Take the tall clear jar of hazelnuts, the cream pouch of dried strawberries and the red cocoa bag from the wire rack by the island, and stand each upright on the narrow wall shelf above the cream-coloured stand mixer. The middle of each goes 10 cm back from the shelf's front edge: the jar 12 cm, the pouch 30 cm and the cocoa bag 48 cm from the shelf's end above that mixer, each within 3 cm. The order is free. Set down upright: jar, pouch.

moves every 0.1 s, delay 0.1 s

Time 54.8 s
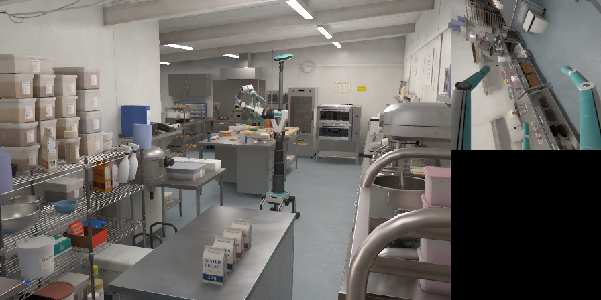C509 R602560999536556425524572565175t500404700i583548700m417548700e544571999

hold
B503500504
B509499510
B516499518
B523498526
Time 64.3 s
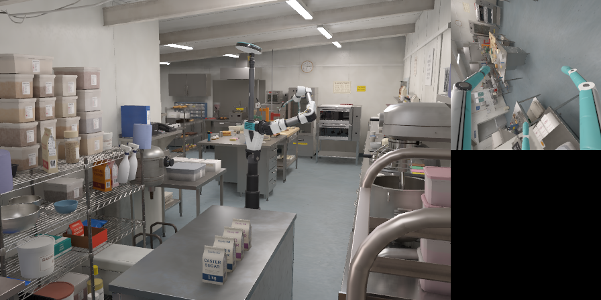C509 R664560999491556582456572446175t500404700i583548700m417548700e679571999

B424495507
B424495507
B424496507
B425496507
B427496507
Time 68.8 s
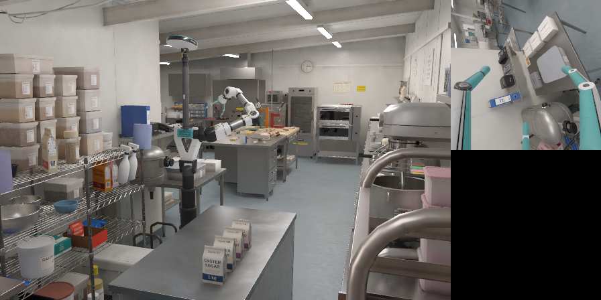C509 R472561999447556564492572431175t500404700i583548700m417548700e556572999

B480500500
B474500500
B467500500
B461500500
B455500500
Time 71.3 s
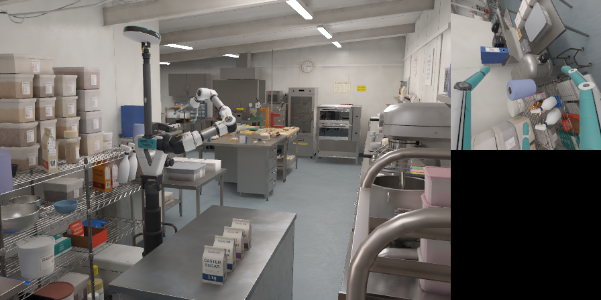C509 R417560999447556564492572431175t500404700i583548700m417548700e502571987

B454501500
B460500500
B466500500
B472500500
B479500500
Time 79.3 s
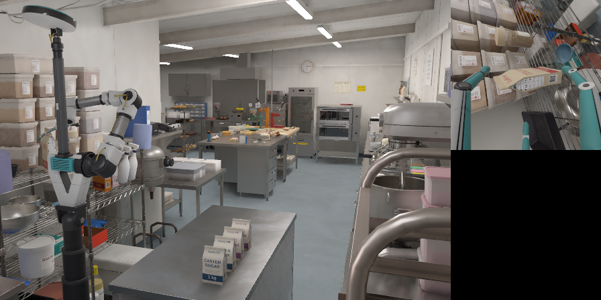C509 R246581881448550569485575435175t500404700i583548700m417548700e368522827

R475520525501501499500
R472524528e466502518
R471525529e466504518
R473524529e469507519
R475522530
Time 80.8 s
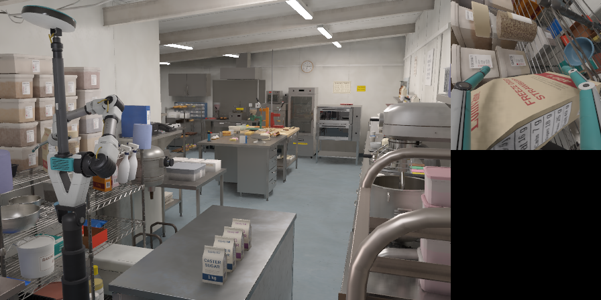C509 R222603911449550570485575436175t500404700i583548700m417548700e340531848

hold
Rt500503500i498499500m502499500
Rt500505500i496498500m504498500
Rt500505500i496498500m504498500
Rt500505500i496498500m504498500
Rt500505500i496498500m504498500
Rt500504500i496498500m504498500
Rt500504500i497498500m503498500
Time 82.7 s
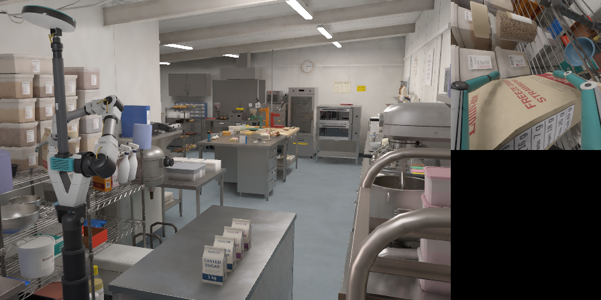C509 R222604911450550570485575436132t500430700i564536700m436536700e339531848

Rt500504500i496498500m504498500
Rt500504500m504498500
Rt500504500i496498500m504498500
Rt500504500i496498500m504498500
Rt500504500i496498500m504498500
Rt500504500i496498500m504498500
Rt500504500i496498500m504498500
Rt500504500i496498500m504498500
Rt500505500i496498500m504498500
Rt500505500i496498500m504498500
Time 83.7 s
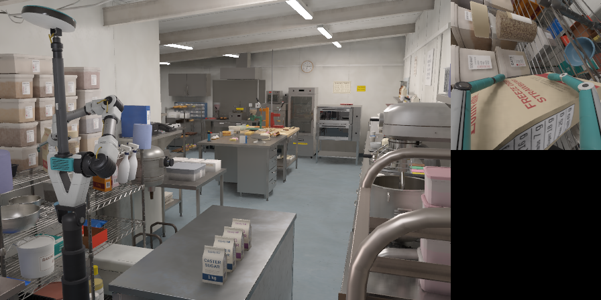C509 R222604911450550570485575436108t500442700i553531700m448531700e339531848

Rt500505500i496498500m504498500
Rt500505500i496497500m504497500
Rt500505500i496497500m504497500
Rt500505500i496497500m504497500
Rt500505500i496498500m504498500
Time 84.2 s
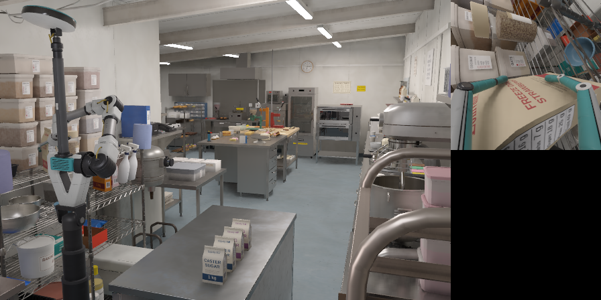C509 R222604911450550570485575436093t500448700i547527700m454527700e339531848

Rt500499500i496498500m504498500
Ri496498500m504498500
Ri496498500m504498500
Ri496498500m504498500
Ri495498500m504497500
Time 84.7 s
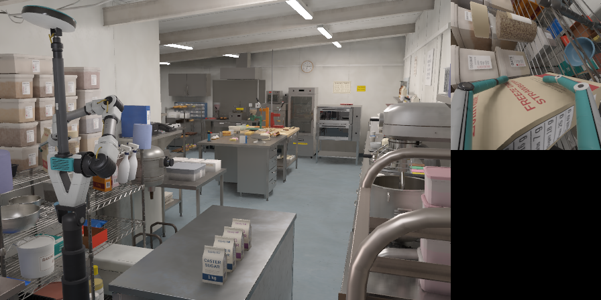C509 R222604911450550570485575436086t500448700i543524700m460523700e339531848

Rm504497500
Rm500500499
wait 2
Ri495498500
Rm500500501
hold
Ri495499499
hold
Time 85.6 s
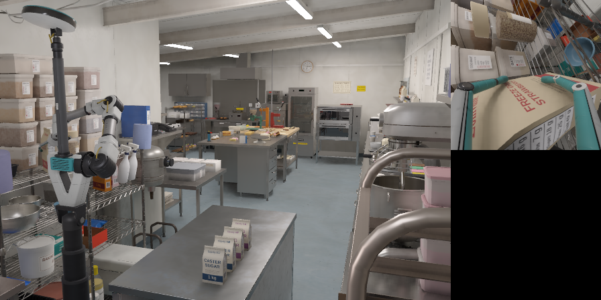C509 R222604911450550570485575436084t500448700i541522700m459523700e339531848

Ri495499500
Ri495499500
hold
Rm500500499
Ri495499500
hold
Ri495498500
Ri495498500
hold
Ri494498499
Rm501500500
hold
Ri494499500m500500501
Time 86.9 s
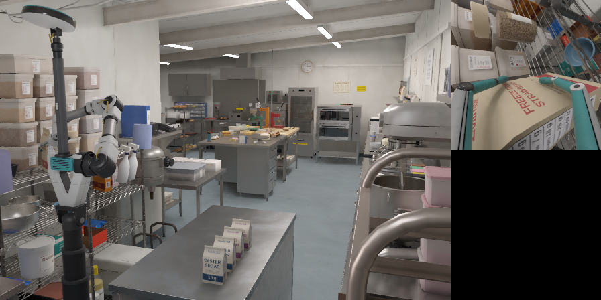C509 R222604911450550570485575436082t500448700i536519700m457525699e339531848

R497499498
hold
R496499498i494498500m500500499
hold
hold
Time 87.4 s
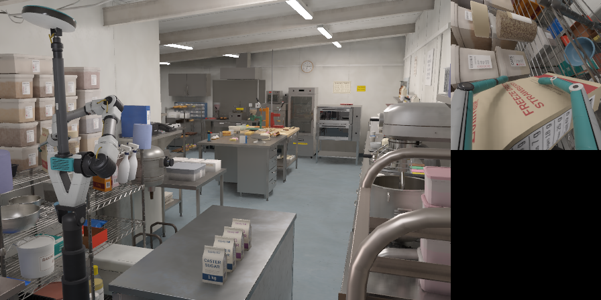C509 R222604911450550570485575436082t500448700i534518700m455526699e339531848

Ri493498499
R499499499m500499500
hold
Ri494498500m500500501
R499498499
R499492498i494498499
R499484497i493498499m500500499
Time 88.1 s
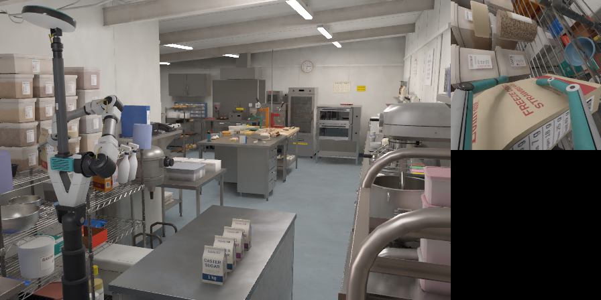C509 R222603911450550570485575436080t500448700i529515700m453527700e339531848

R500475496i493498499
R501471494
R504469491i494498499m500499500e514492489
R508470486i494498500
R514471477i494498500
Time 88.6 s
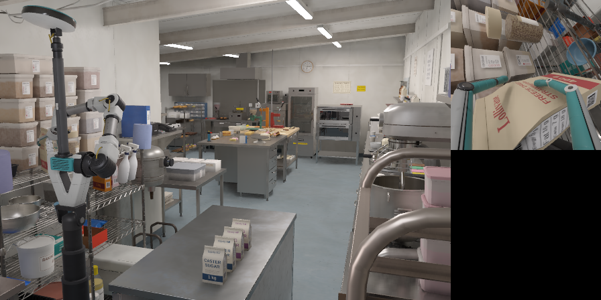C509 R224590907450550571485575436078t500448700i524512700m451528699e344528844

R521471467i494498500
R527471461i493498499m501500500
R531471459i492498499m501500500e536487472
R534472463500502500500i493498499
R536473468500505500500i495498500
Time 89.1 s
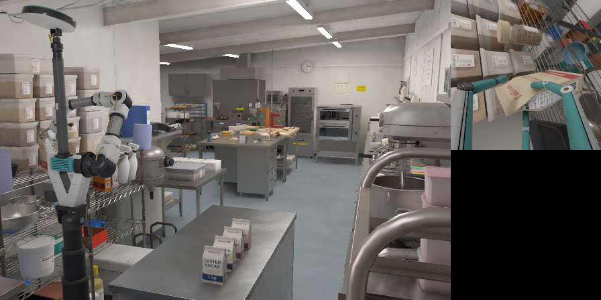C509 R235579893450550571484575436071t500448700i516508700m452528699e358522833

R539476476500508500500i495498500
R541478484500510500500i496498500
R545481493499512499500i495497500
R548484500499515499500i496498500
R551485505500517499500i496498500e522496472
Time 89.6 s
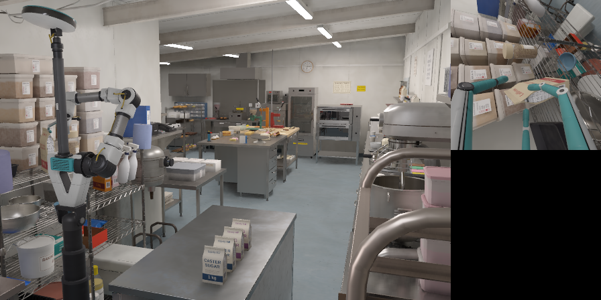C509 R258569888463550578473575440066t500448700i508504700m452528699e371520822

R552486508500518500500i495497500
R552485509500519500500e521503485
R553486510500519500500t500503499i497498498m504497500e520506492
R553486511500519499500t500511499i490494495m514492500
R553486511500519499500t500503500i499500500m503498500
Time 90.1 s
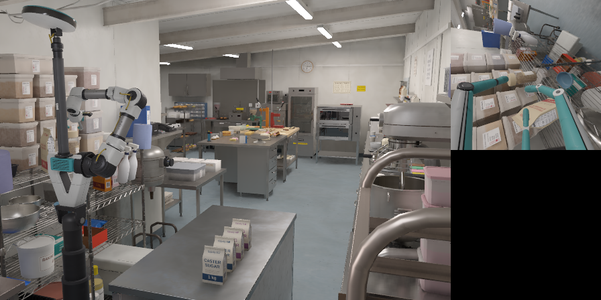C509 R284564893485550586458575449049t500455699i498499696m460523699e380521814

R552486509500519499500t500504500i502501502m503498500e516506493
R552486509500519500500t500505500m504497500e516508497
R553486511500520500500t500505500m504497500
R554485513500520500500t500505500m504498500
R553485511500519499500t500505500m504498500
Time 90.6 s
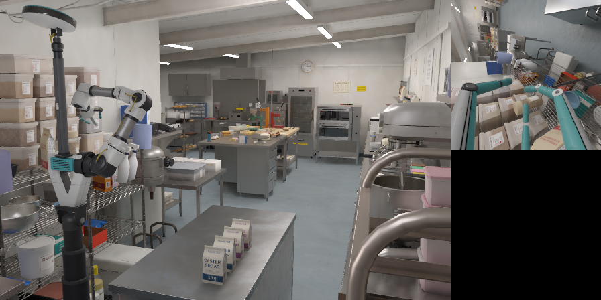C509 R307558897507550586446575461044t500460699i502501699m463521699e386523811

R552485510500519499500m504498500
R552486511500519499500t500504500m504498500
R553486512500519500500t500504500m504498500
R553486512500519500500t500504500m504498500
R553485512501519500500t500504500m504498500e506501491
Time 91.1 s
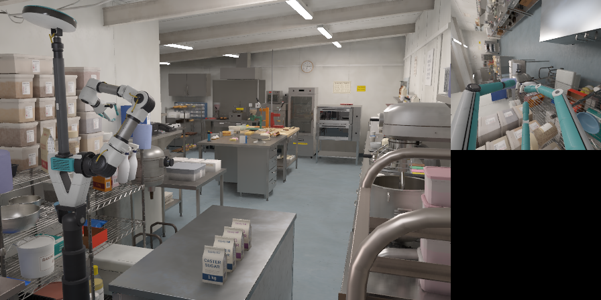C509 R335552902533550580437575479033t500468699i502501699m470517699e390525808

R553485512501519499500t500504500m504498500e504501492
R553485512501519499500t500504500m504497500e503501494
R553486512500519499500t500504500m504497500e503502498
R553486513500519499500t500504500m504497500e502501500
R554486513500519500500t500504500m504498500
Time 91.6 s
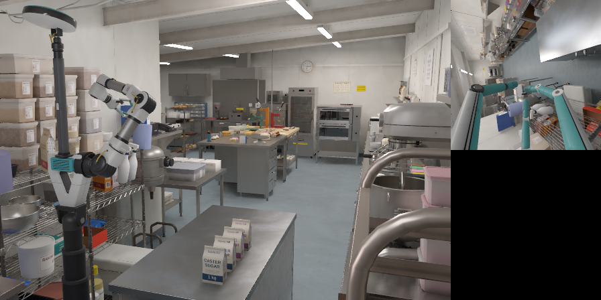C509 R358547907552550569434575496025t500474699i502501699m476514699e391525806

R553485513500519500500t500504500m504498500
R553485513500519500500t500504500m504498500
R553486513500519499500t500504500m504498500e496499505
R549487512501517499500t500504500m504498500e494497503
R543487510501515499500t500504500m504498500
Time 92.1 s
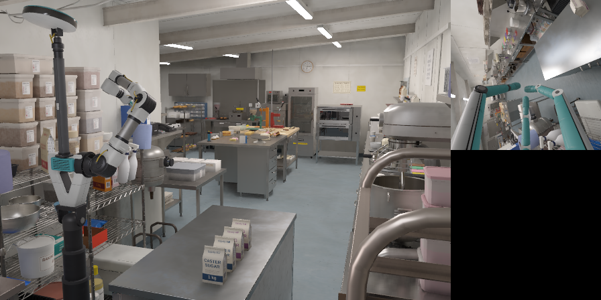C509 R383541912569551552435575514015t500481699i502501699m482510699e389524809

R533489507501512499500t500504500m504498500
R524492505500509499500t500504500m504498500
R514495503t500504500m504498500
R506497501t500504500m504498500
R500498499501501499500t500504500m504498500
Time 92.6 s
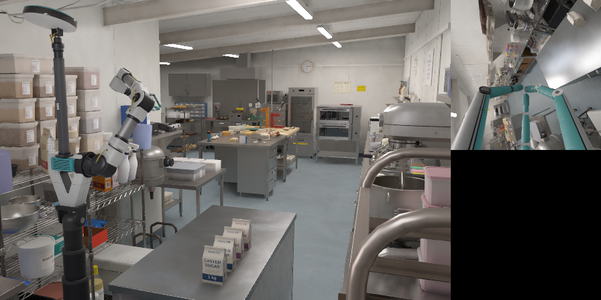C509 R395538913575550543438575522005t500489699i502501699m489507699e388524811

Rt500504500m504497500
Rt500504500m504497500
R497499499500500500500t500499500i507504500m499500500
R491500497500498500500t500493500i512507500m494503500
R484502493500495500500t500487500i515508500m489506500
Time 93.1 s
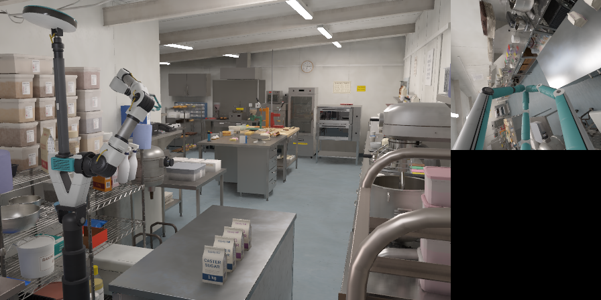C509 R394539913575550543438575522010t500488699i509505699m490506699e388524811

R473505489500491500500t500484500i515509500m487508500
R464507485500488500500t500484500i515508500m486509500
R458509483500486500500t500484500i515509500m485509500
R455510482500485500500t500484500i515509500m485509500
R454510482500484500500t500484500i515509500m485508500
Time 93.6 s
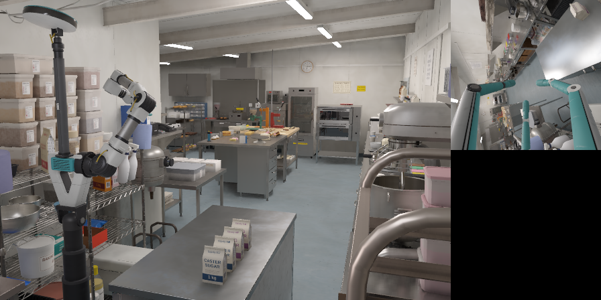C509 R379542909567549556435575511065t500461699i534519699m467519700e391524806

R454511482499484500500t500484500i515508500m485508500e508502486
R454510482499484501500t500484500i514508500m485508500e507502487
R454510482499484501500t500483500i514508500m485509500
R454511483500484501500t500483500i515509500m485509500
R455511483500484500500t500484500i515509500m486509500
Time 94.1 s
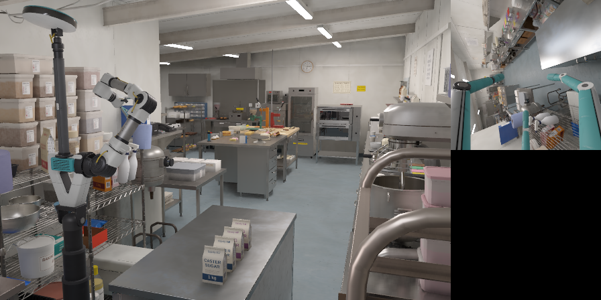C509 R359547902552550570434575495122t500432700i558533700m442533700e393525801

R455511483500484500500t500484500i515509500m486508500e509506501
R455510483499484500500t500484500i514508500m486508500e510508507
R454511483499484500500t500484500i514508500m486508500
R455511484500484500500t500488500i510506500m489506500
R455511483500484500500t500494500
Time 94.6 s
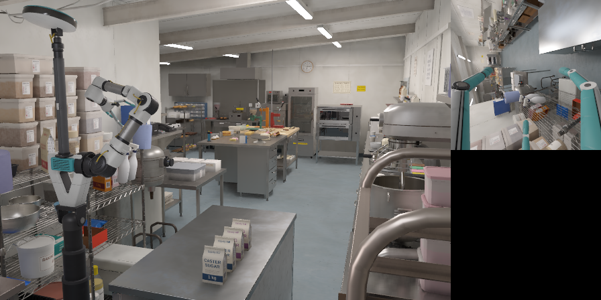C509 R339552896534549580437575480175t500405700i582547700m418547700e394526803

R455510482500484500500m499501500
R455510483499484500500
R455510484499484501500
R455511485499484501500
R455511484500484500500
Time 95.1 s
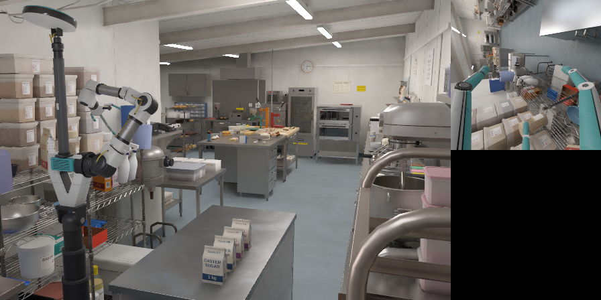C509 R319557890514550585444575466175t500403700i583548700m417548700e394526805

R455511484500484500500e498500504
R455511484500484500500e497499504
R455510484500484500500
R455511484500484500500
R455511484500484500500
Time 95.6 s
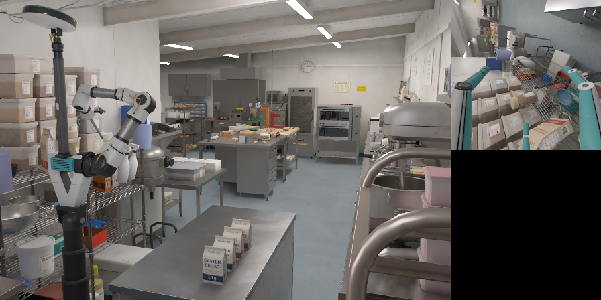C509 R297562883492550587455575453175t500403700i583548700m417548700e390525808

R455511485499484500500
R455511485499484500500
R455511485500484500500
R455511485500484501500
R455511485500483501500e492502514
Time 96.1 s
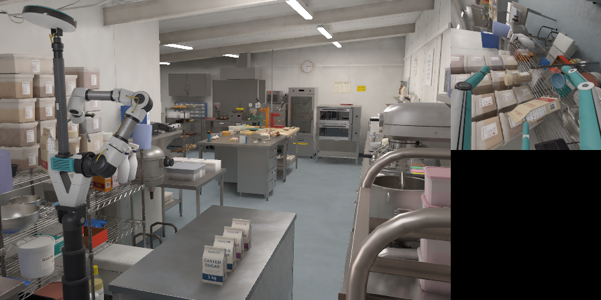C509 R277567876472550582467575443175t500403700i583548700m417548700e385524815

R455511485500483500500
R455510486500484500500
R455511487500485500500
R457512490500486500500
R462514497500488500500
